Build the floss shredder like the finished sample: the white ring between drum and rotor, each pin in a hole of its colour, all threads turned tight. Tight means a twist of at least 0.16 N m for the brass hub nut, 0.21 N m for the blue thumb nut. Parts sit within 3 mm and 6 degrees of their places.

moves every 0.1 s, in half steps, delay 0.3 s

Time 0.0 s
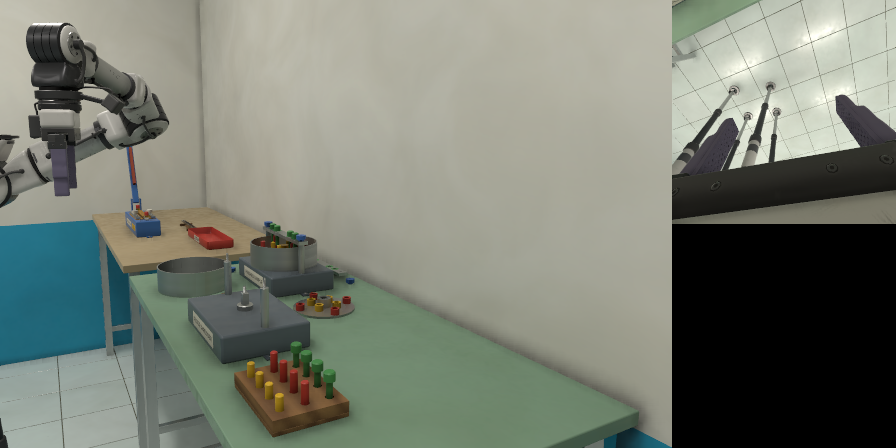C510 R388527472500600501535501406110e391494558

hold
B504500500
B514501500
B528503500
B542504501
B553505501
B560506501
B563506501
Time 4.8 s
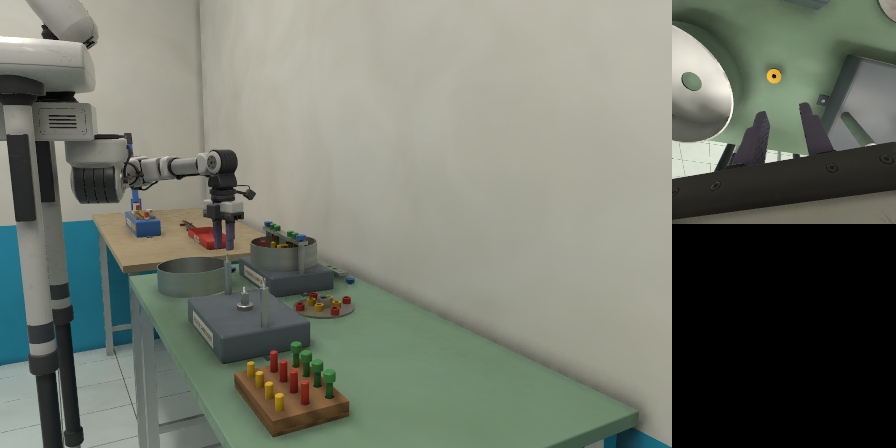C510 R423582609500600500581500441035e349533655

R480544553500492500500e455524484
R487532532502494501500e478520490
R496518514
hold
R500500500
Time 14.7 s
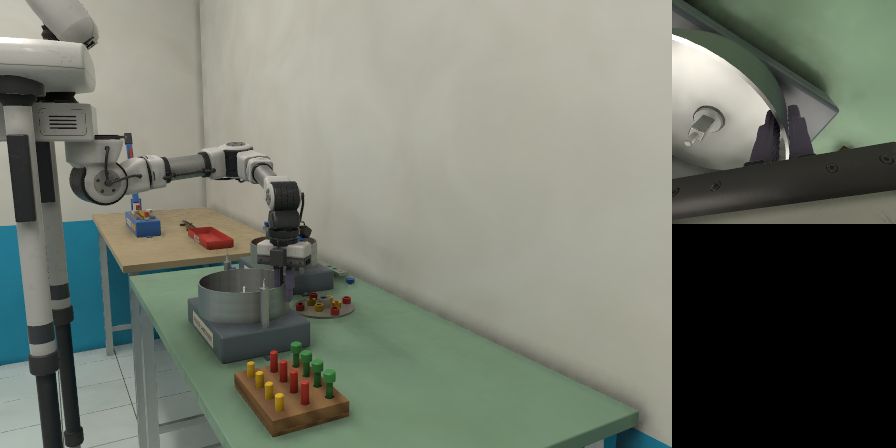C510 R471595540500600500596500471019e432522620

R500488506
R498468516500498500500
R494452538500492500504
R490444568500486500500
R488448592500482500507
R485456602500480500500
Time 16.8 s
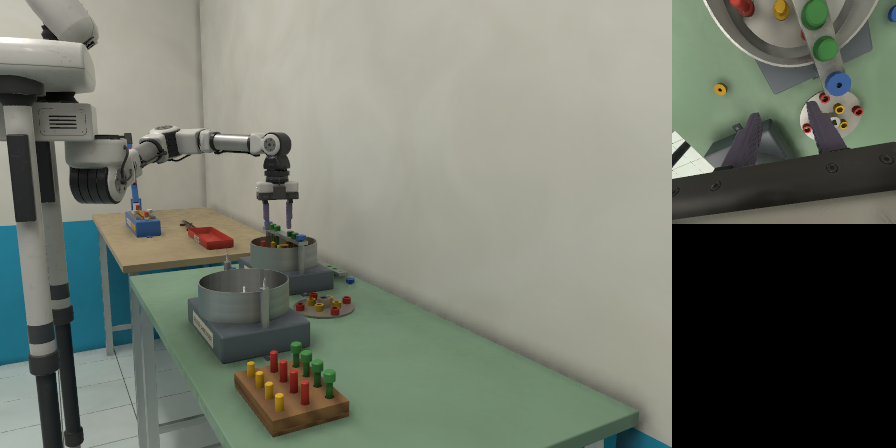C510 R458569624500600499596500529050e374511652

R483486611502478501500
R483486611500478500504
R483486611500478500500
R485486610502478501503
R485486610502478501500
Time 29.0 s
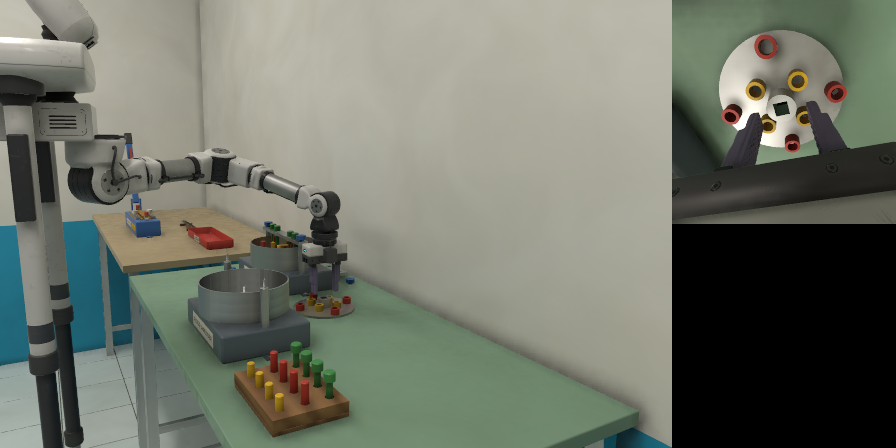C510 R492607593500600500590500543050e416527636

R498528499
R500528500
R500526500
R500516500
hold
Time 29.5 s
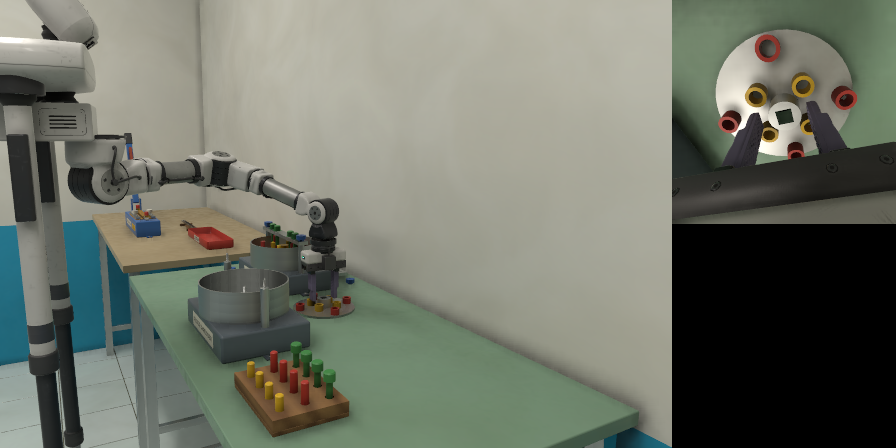C510 R491612593500600500590500543050e416529636

hold
R500500500500500500474
hold
hold
hold
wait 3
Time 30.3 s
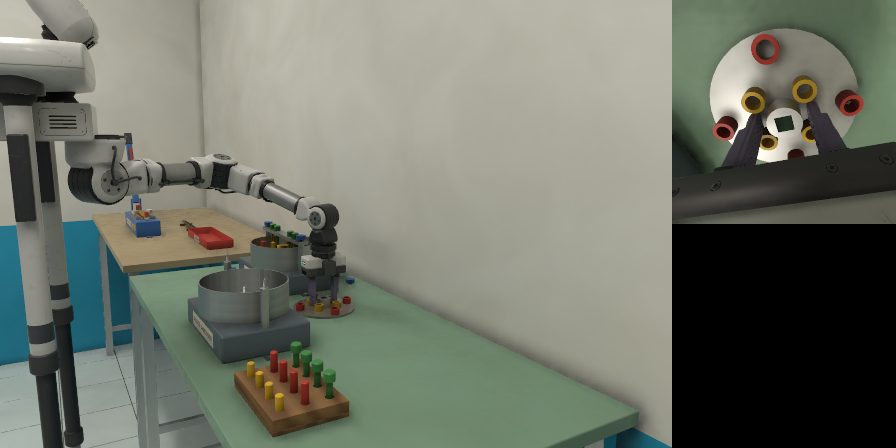C510 R491615593500600500590500543043e417531636

hold
R498472499
R497444497
R495414495
R491398487500498500500
R484392481
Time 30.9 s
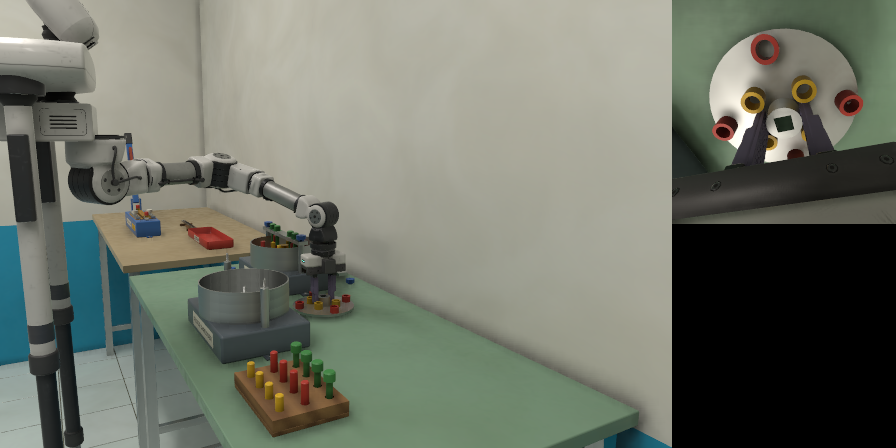C510 R491612593500600500590500543036e416530636

R474398472
R462408463
R453416452
R443432441
R435450433499498502500
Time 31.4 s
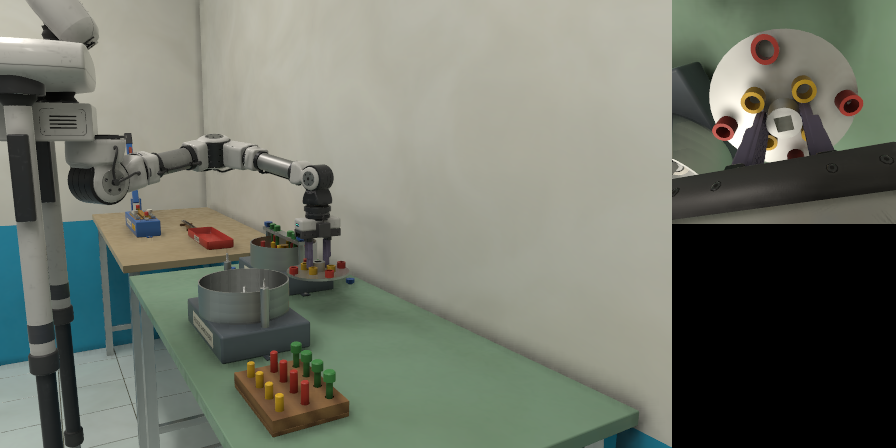C510 R487587588500600500590500544036e413517637

R428468427
R425482424499498502500
R426496422
R426506422498498499500
R425514424498498499500
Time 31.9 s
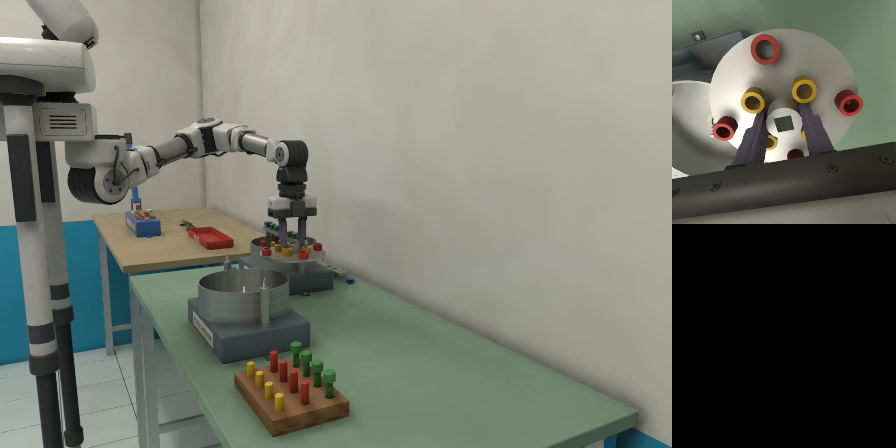C510 R471574572500600500589500545036e409506637

R428522429
R440532438499498502500
R455540453e532520482
R474538474e524524486
R489530489e512514495
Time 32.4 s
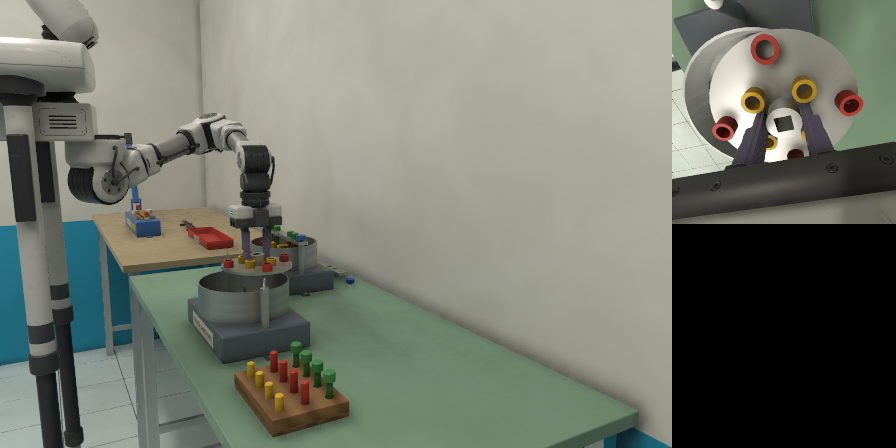C510 R452577552500600500589500546036e413502633

R496514499
hold
hold
hold
R500500500
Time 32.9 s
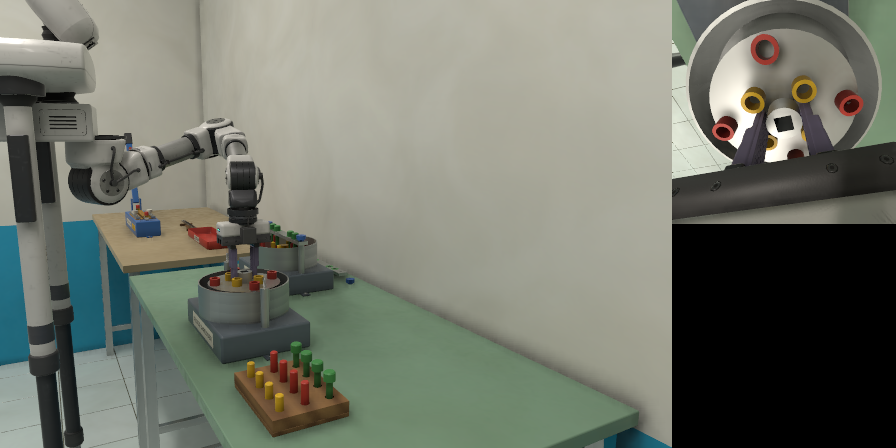C510 R447585547500600500588500547036e418506630

R501504502
R499514502
R499522502
R498526499
R500526500
R500524500
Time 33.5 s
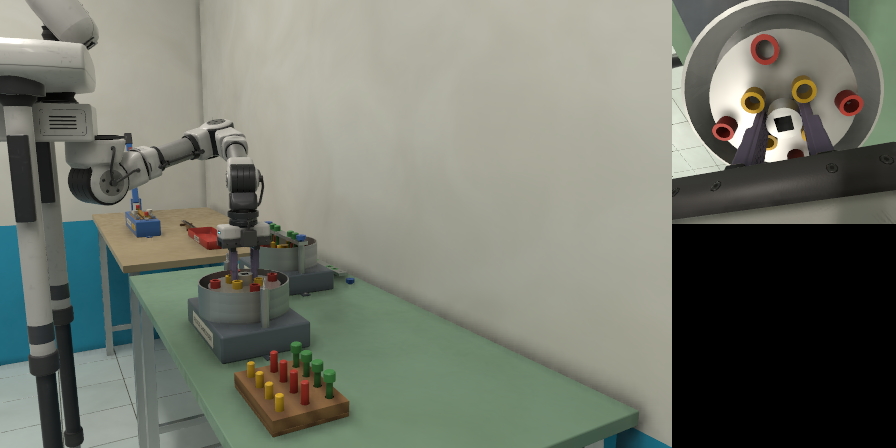C510 R447587548500600500588500547036e418506630

R500522500
R500522500
R500522500
hold
R500502500
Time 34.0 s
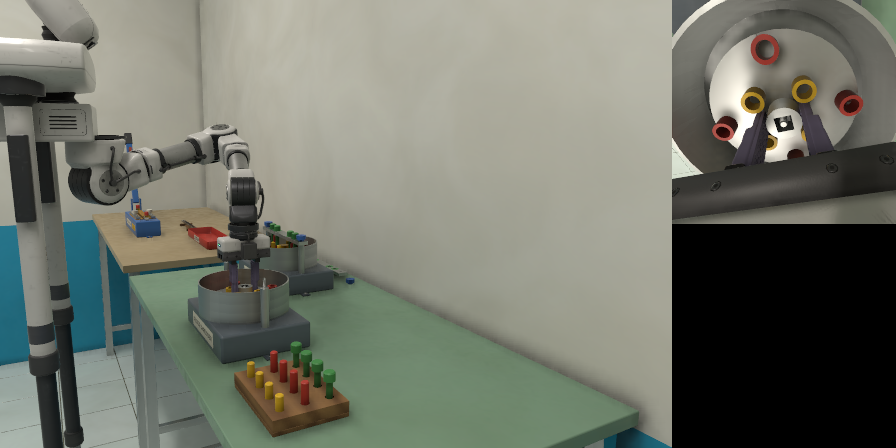C510 R447594548500600500588500547036e420510630

hold
hold
R500502500500500500511
hold
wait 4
R498486499
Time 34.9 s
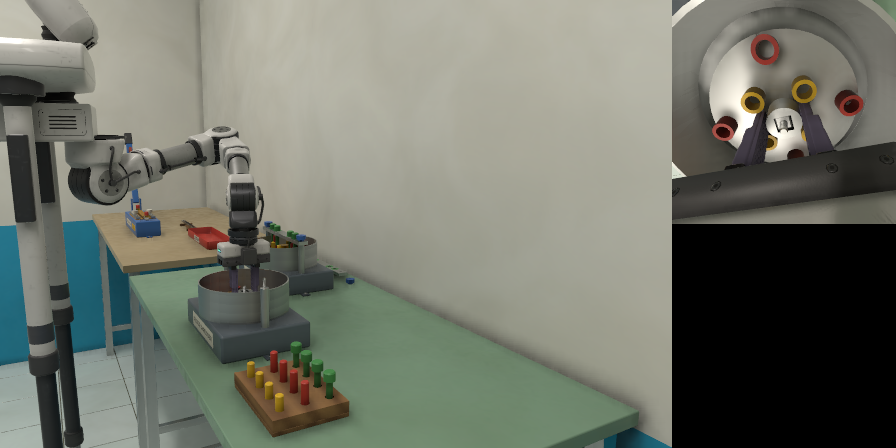C510 R447597548500600500588500547041e421512630

R500464500
R498438506500498500500
R493416517500492500500
R486412536500482500500e444460531
R479424556500472500500e431496550
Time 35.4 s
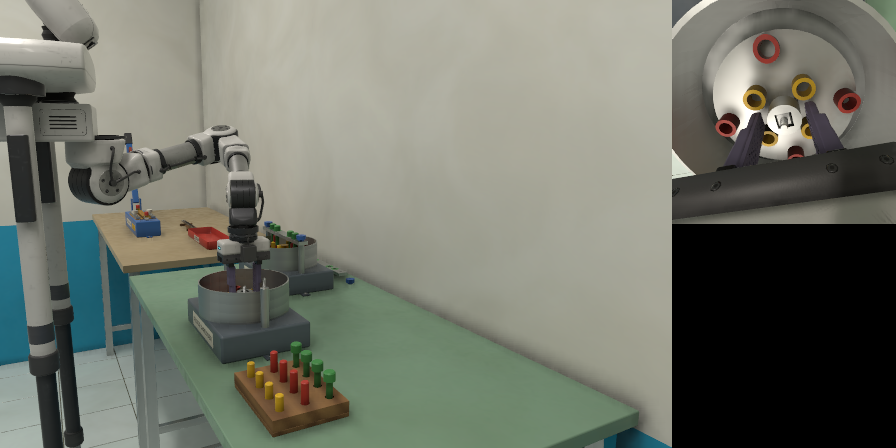C510 R447594548500600500588500547047e420510630

R473446571499464502500e420510557
R471464577499462502500e411502553
R471476579502462501500e408490544
R471482577502462501500
R471488577499460502497
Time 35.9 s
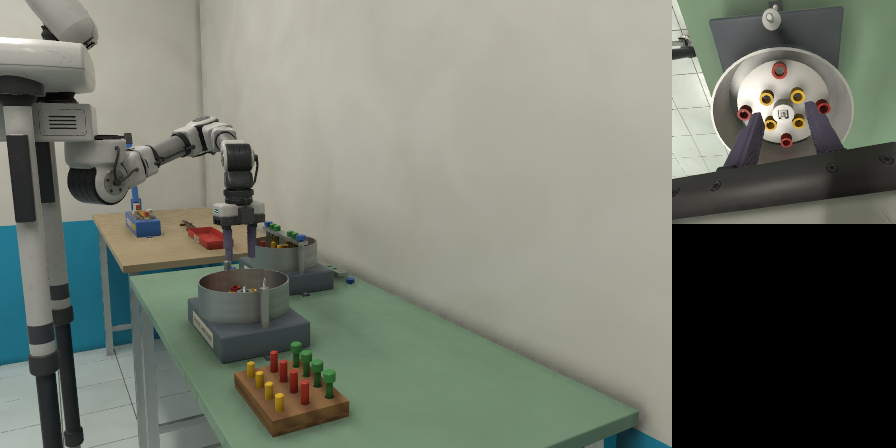C510 R443575559500600500578500562047e405505639

R471494577499460502500
R471500577500462500500
R471506577502462501500
R471516577502462501500
R471528579500462500500
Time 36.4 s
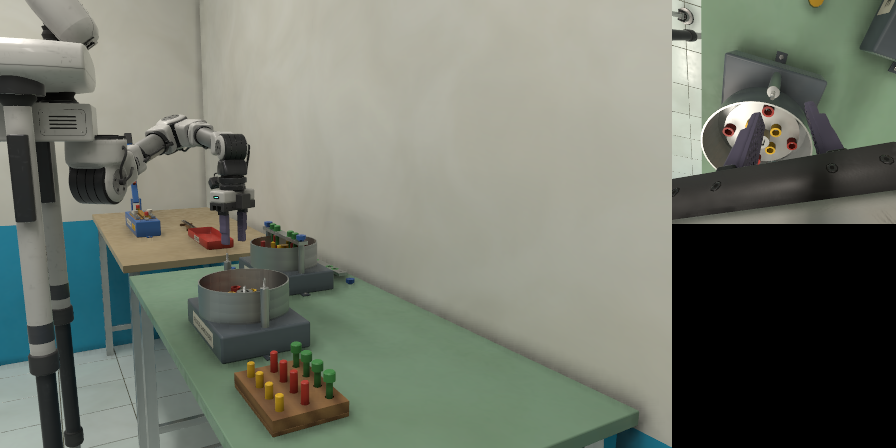C510 R435570579500600500552501586047e379503649

R472546575500464500500
R473566571500466500500
R477584562502470501500
R481596549502476501500
R487600534502484501500
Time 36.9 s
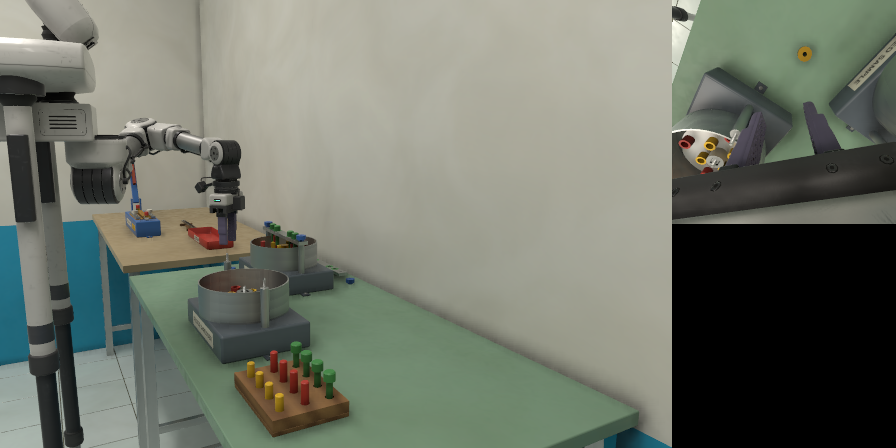C510 R428576599500600500520500598044e356506652

R490598520500490500500e500556508
R495586511500494500500e506554508
R498568506
R499544502
hold
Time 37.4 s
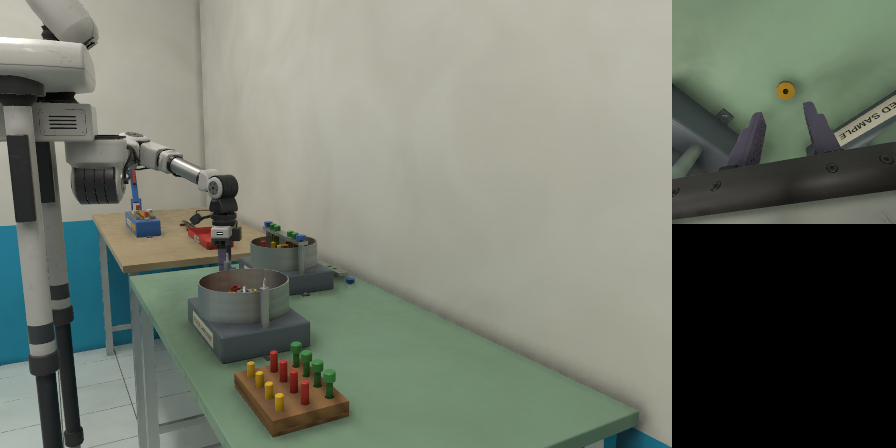C510 R423600610500600500501500600044e348518654

hold
hold
R500500500
R500502500
R498510499
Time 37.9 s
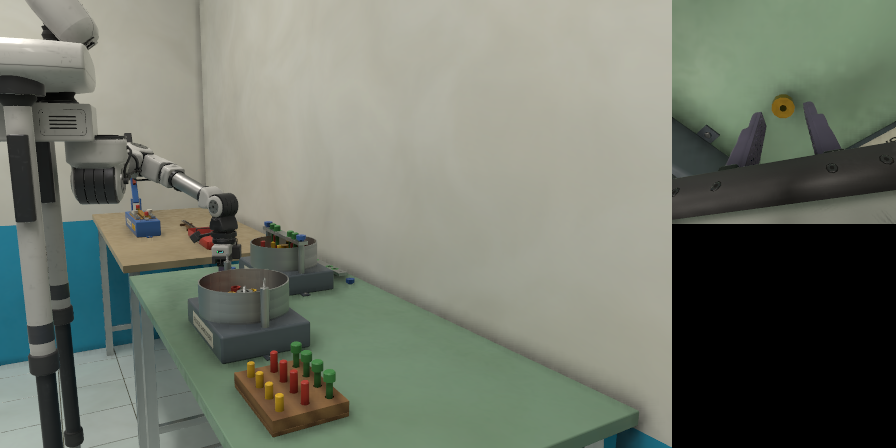C510 R423610611500600500499500600044e349524655

R499520498
R499530498
R500536500
R499526502
hold
hold
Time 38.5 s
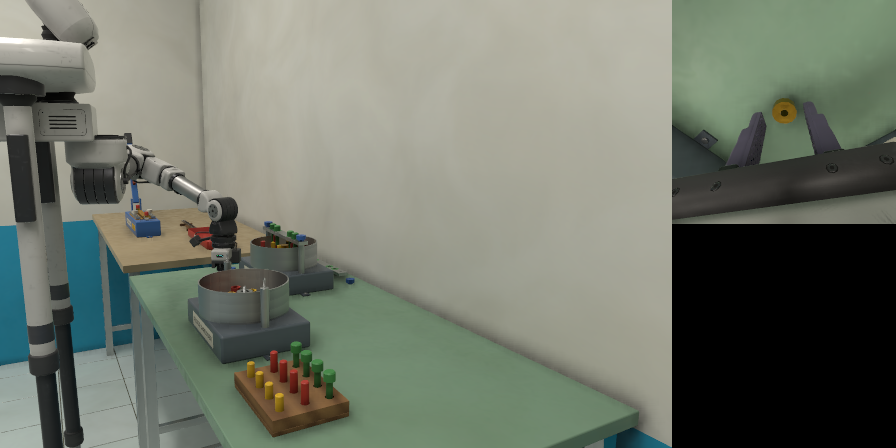C510 R423614610500600500500500600044e350526655

R500498500500500500473
hold
hold
hold
hold
hold
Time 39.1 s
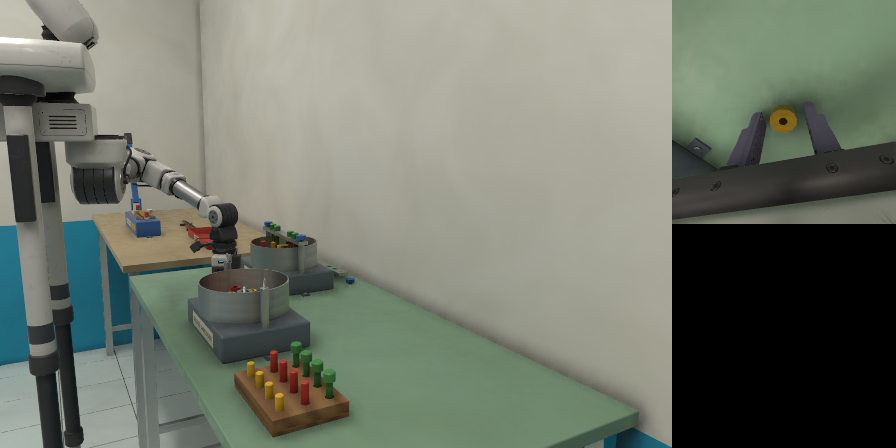C510 R423617611500600500499500600044e351528655

hold
hold
R501468498
R501434496500498500500
R502406492500494500500
R506394485500490500500
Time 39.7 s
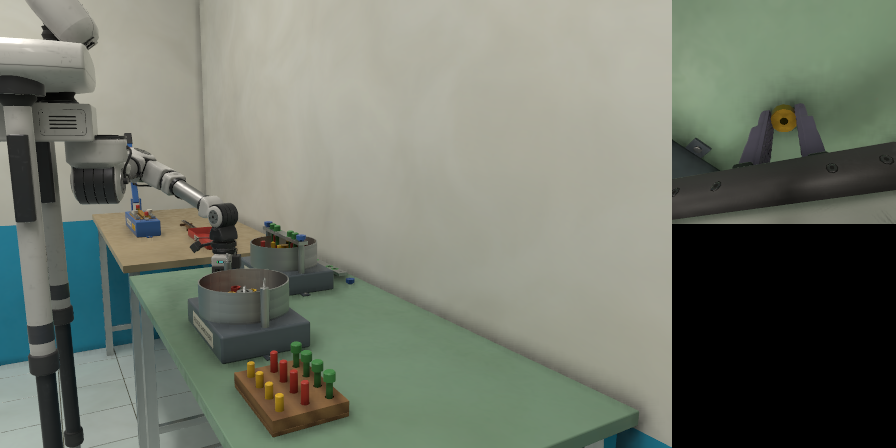C510 R423617611500600500499500600025e351528655

R511388476500484500500
R515390467500478500500
R520398449499468502500
R526408434499456502500
R532426419499444502500e577452490
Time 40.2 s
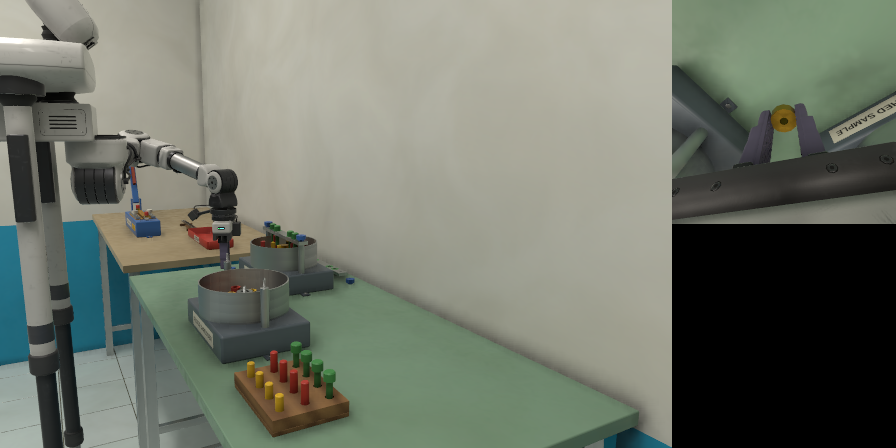C510 R424591607500600500490500600025e349514654

R535444406498436499500e600482489
R540468397498432499500e618490486
R541488393500428500500e632500477
R542506391499426502500e635498466
R542518391500424500500e635512459
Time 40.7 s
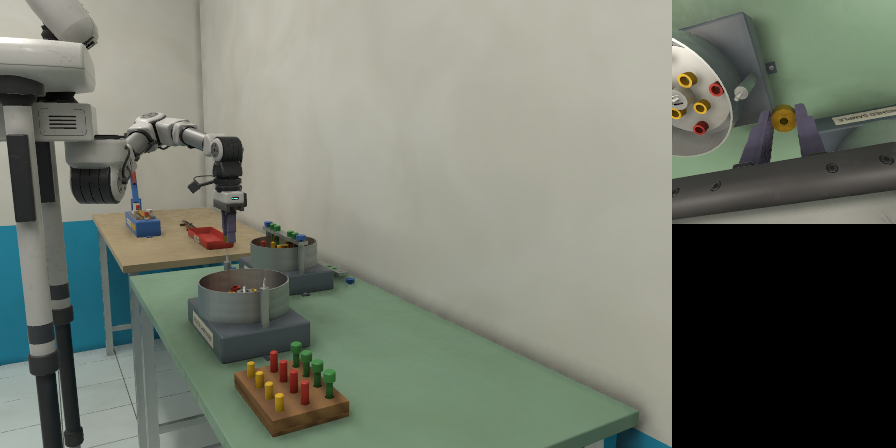C510 R432571587500600500447500585025e366502651

R541528395500426500500e628508447
R539538401500430500500e616504438
R533548416500440500500
R525556436498454499500
R514550462498472499500
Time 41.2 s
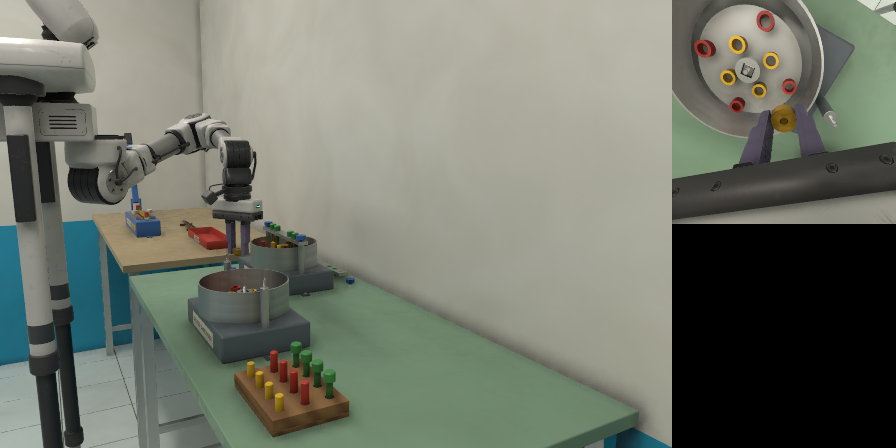C510 R443575560499600501406499535025e401502641

R506538485
R501520496501496498500
R500506500
R499500502500500500500
hold
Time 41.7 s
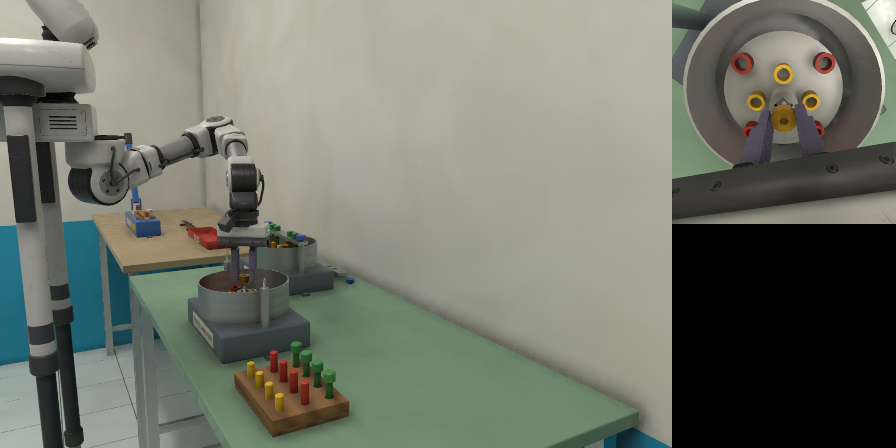C510 R447587548499600500400499507025e418505630

hold
hold
R500500500500494500500
R501504498500490500500
R500508500500492500500
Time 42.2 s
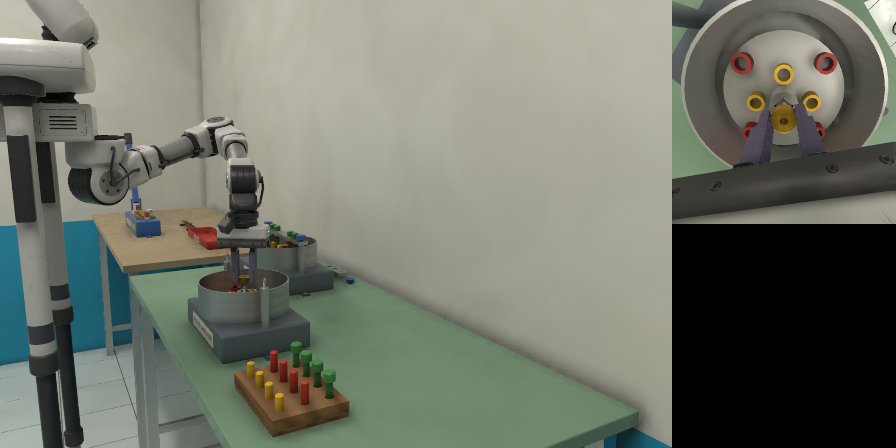C510 R447587548500600500400500507025e418505630

R500512500
R500516500
R500518500
R500512500
hold
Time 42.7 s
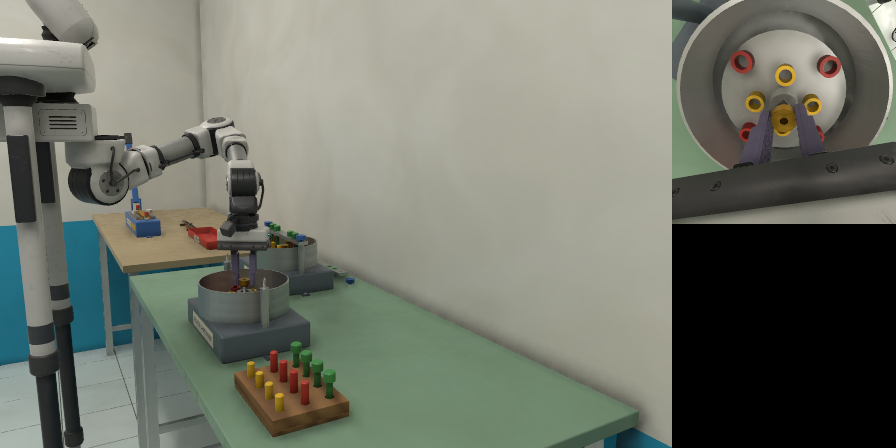C510 R447589548500600500400500501025e418505629

hold
R500502500500544500500
R500502500500590500500
R500502500500614500500
R500502500501616498500
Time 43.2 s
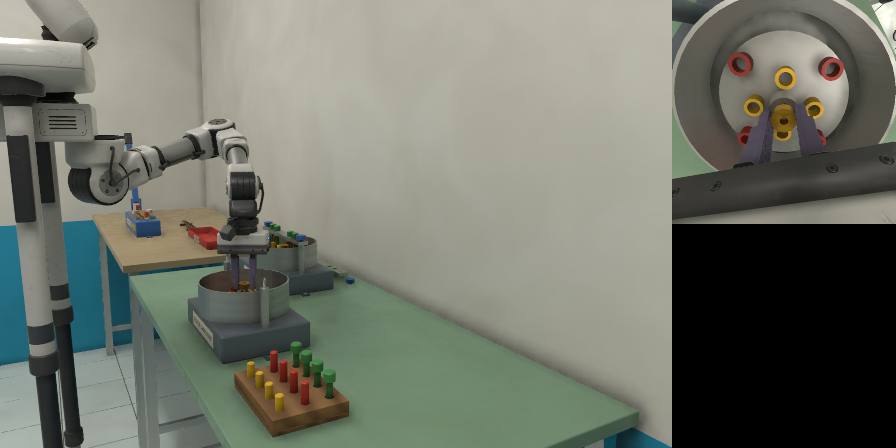C510 R447591547500600500400500504025e419506629

R500502500501616498500
R500502500498616499500
R498502499498616499500
R498502499499616498500
R498502499499618498500
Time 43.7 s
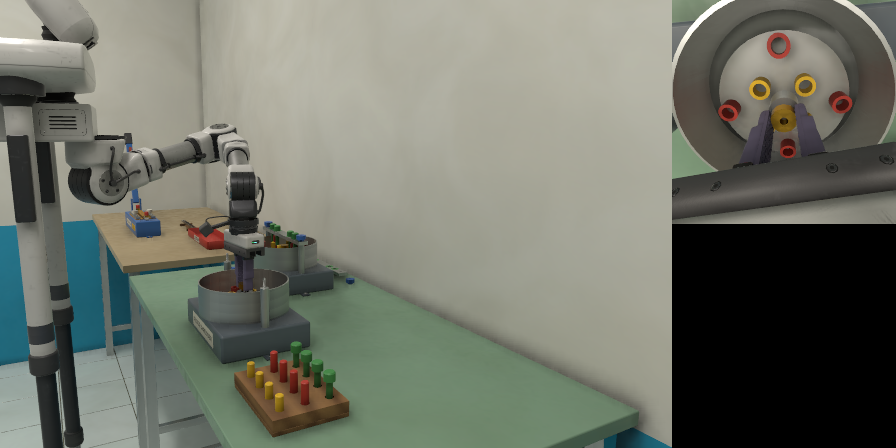C510 R447591548500600500449499586025e420510630

R498502499498618499500
R498502499500616500500
R498502499500616500500
R498502499498616499500
R498502499498616499500
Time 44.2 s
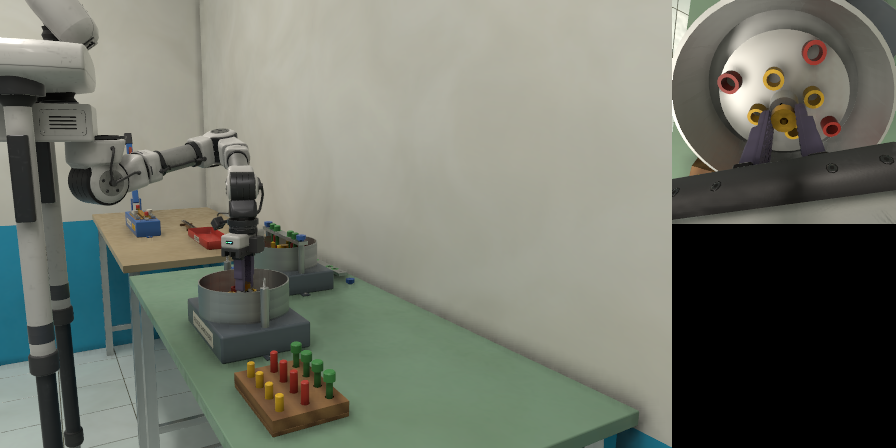C510 R447591548500600500548500588025e420513631

R498502499500616500500
R498502499500616500500
R498502499500616500500
R498502499500616500500
R498502499500616500500
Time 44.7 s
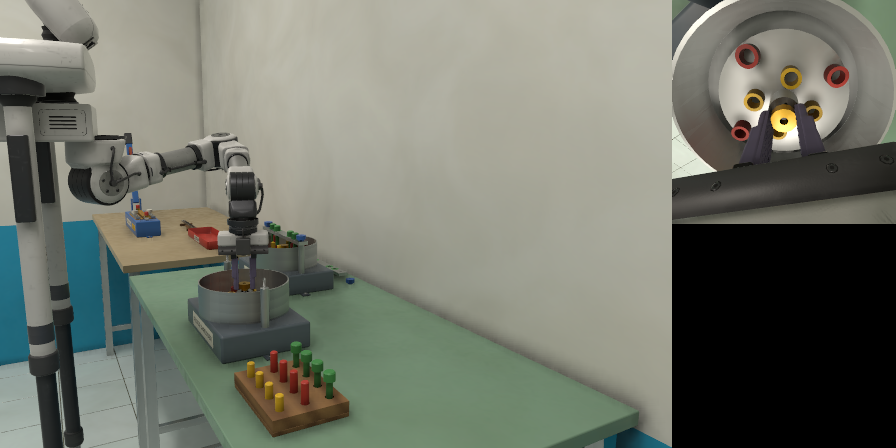C510 R447591548500600500600500504025e420516632

R498502499500616500500
R498502499498618499500
R498502499498618499500
R498502499498616499500
R498502499498616499500
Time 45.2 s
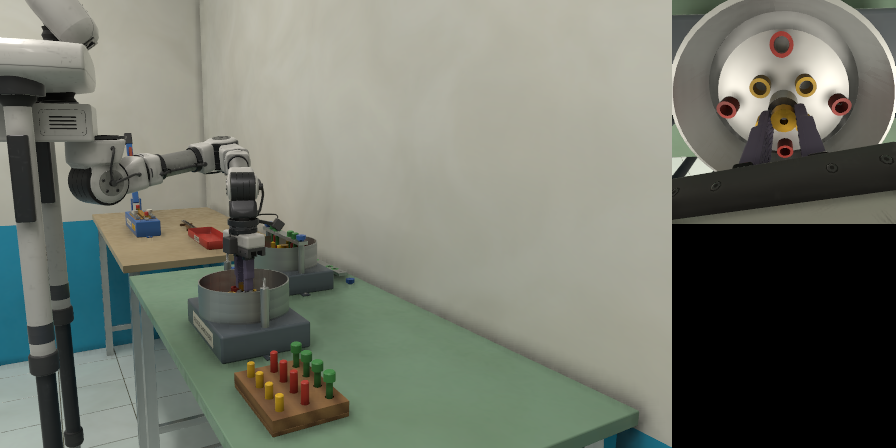C510 R447591548500600500555500417025e420518632

R498504499498616499500
R498504499498616499500
R498502499498616499500
R498502499498610499500
R498502499498572499500
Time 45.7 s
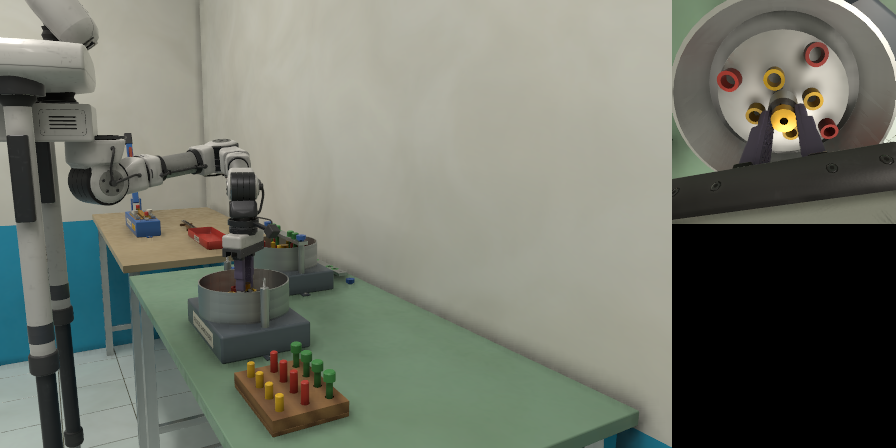C510 R447591548500600500457500410025e420520632

hold
hold
hold
R498502499500500500510
hold
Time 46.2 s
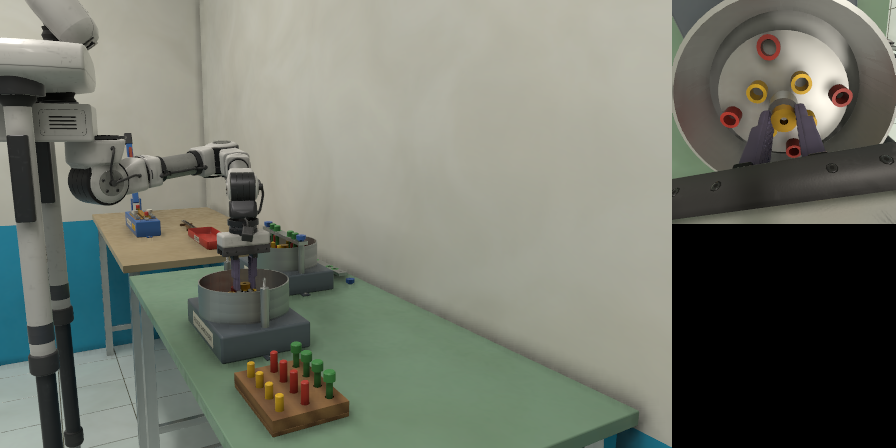C510 R447591548500600500412500452025e420521632

hold
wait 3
R500500500500478500500
R500500500500436500500e499504502
R500500500500404500500
R500500500500392500500
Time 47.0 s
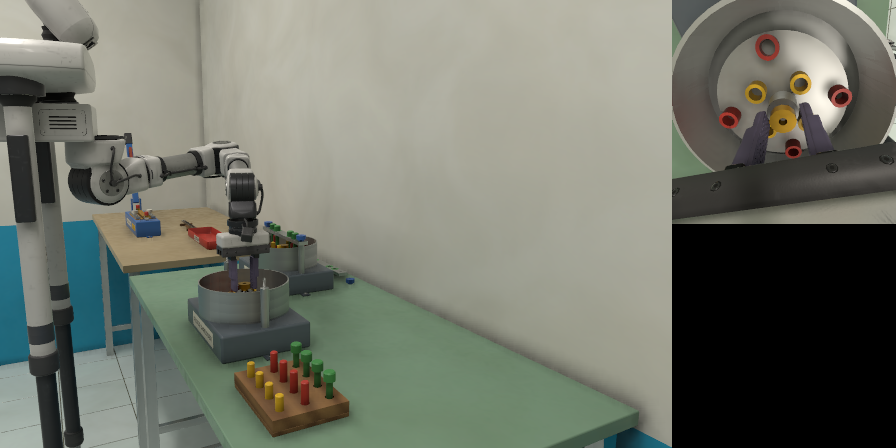C510 R447591547500600500412500452035e420521632

R500500500499390502500
R500500500499390502500
R502500501500390500500
R500500500500392500500
R500500500500392500500
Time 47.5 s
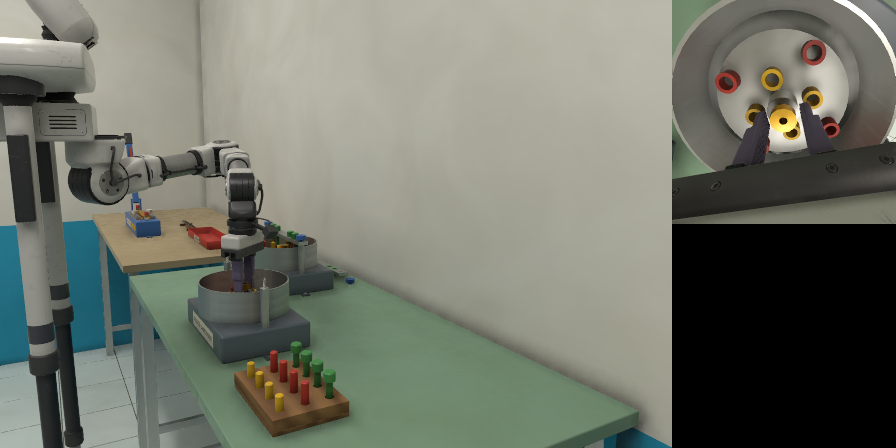C510 R447591547500600500472500404035e420520632

R500500500500390500500e500498500
R500500500500390500500
R500500500499392502500
R500500500499392502500
R500500500500390500500
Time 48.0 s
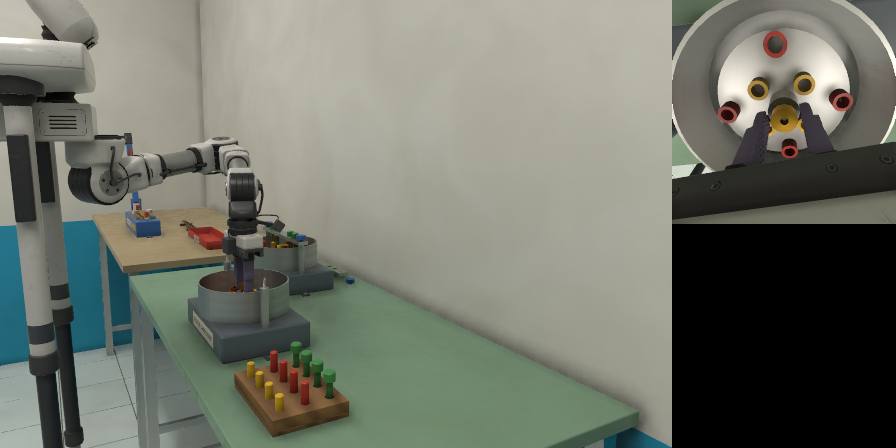C510 R447591548500600500565500424035e420518632

R500500500500390500500
R500500500500392500500
R500500500500392500500
R500500500499390502500
R500500500499390502500e501498498
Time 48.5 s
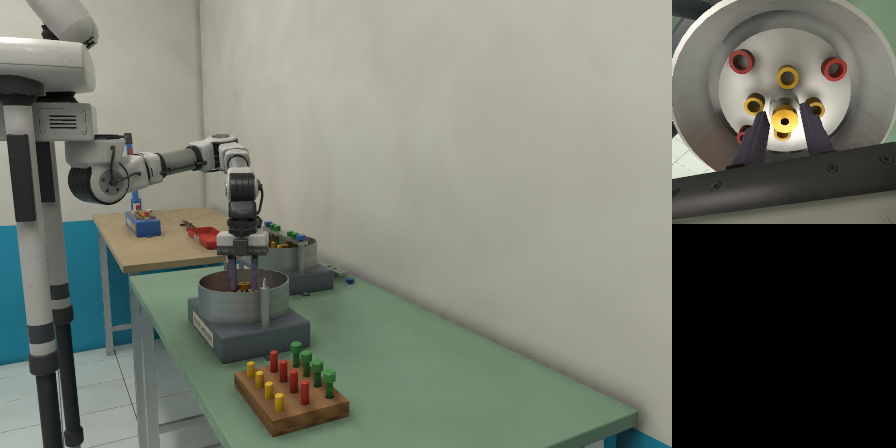C510 R447591547500600500599500511035e420516632

R500500500500390500500
R500500500502392501500
R500500500501392502500
R500500500500390500500
R500500500500390500500
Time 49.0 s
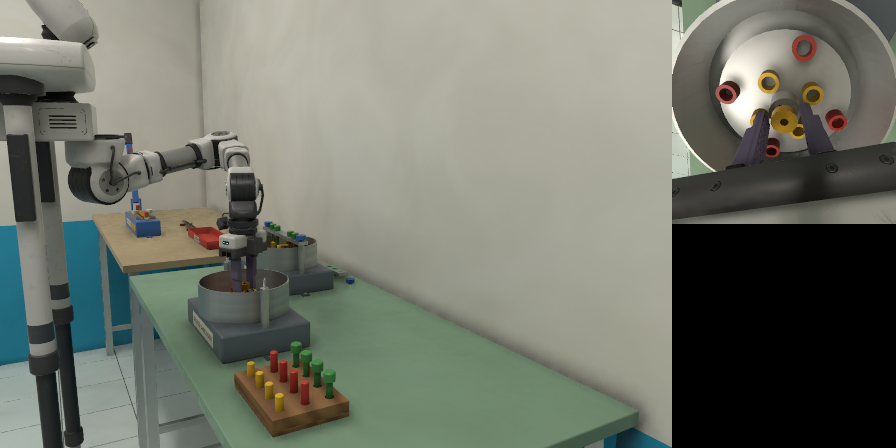C510 R447591547500600500546500589035e420514631

R500500500500392500500
R502500501500392500500
R500500500500390500500e499492498
R500500500499390502500
R500500500499414502500
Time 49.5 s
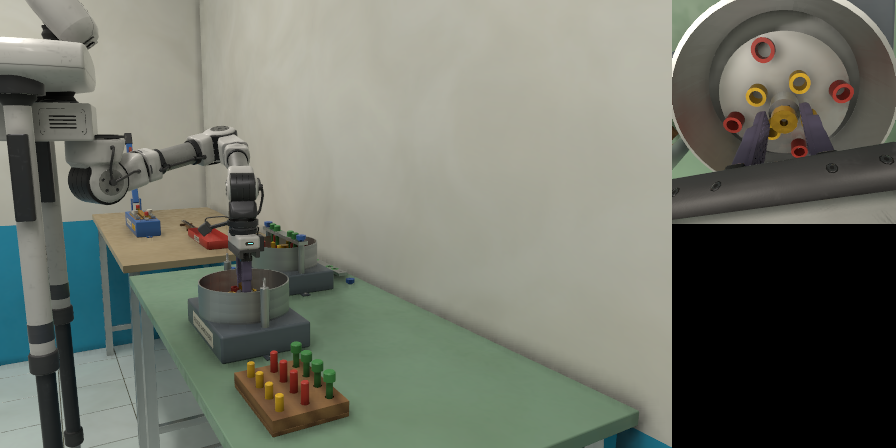C510 R447591547500600500452500588035e420511630

R500500500500456500500
hold
hold
R500500500500500500480
hold
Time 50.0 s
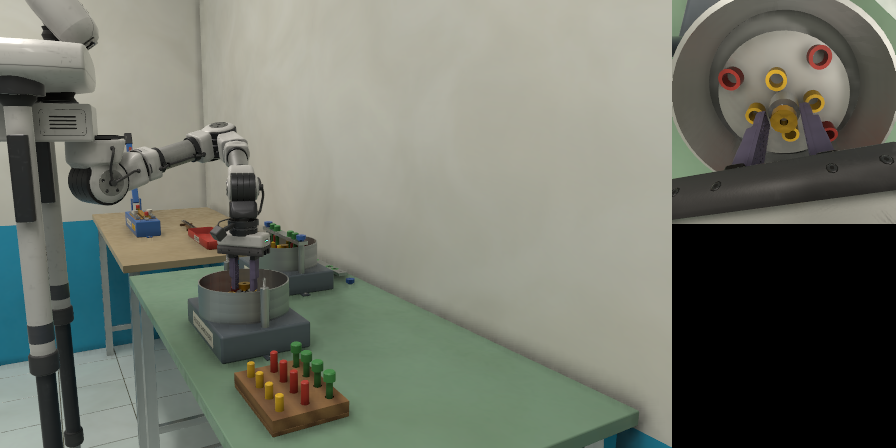C510 R447591547500600500404500528035e419508630

hold
hold
hold
hold
R499500502500524500500
R499500502500566500500
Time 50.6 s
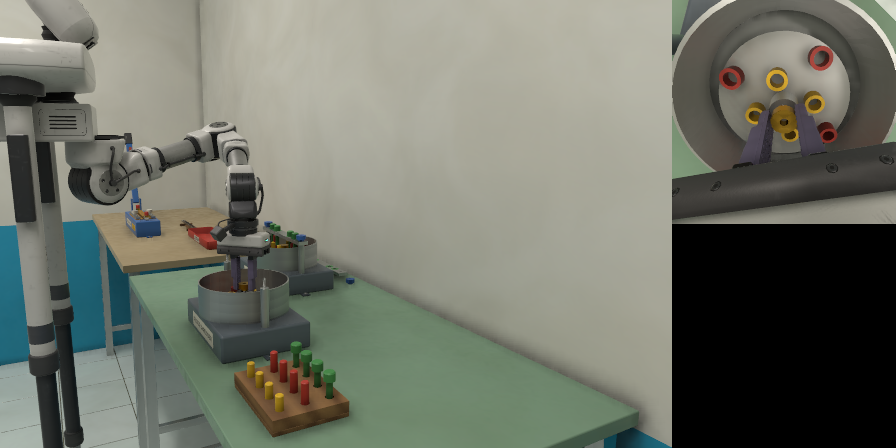C510 R447591547500600500404500528026e419508630

R499500502500598500500
R500500500500608500500
R500500500501610498500
R500500500501610498500
R500500500500610500500
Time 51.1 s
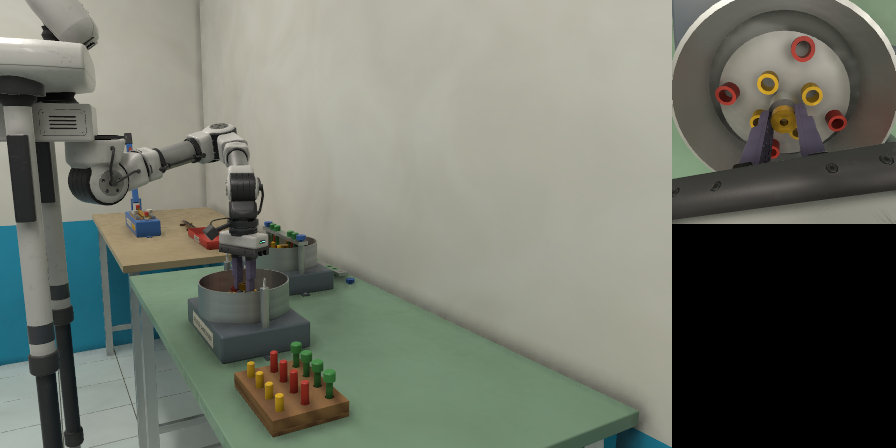C510 R447591547500600500422500563025e419510630

R500500500500610500500
R500500500499610498500
R500500500498610499500
R500500500498610499500
R500500500498610499500
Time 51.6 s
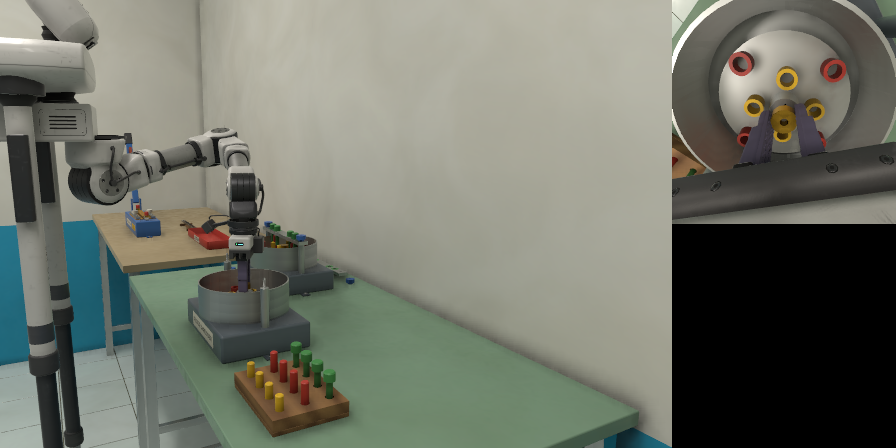C510 R447591548500600500510500600025e420513631

R500500500498610499500
R500500500498610499500
R498500499498610499500
R498500499498610499500
R498500499498610499500
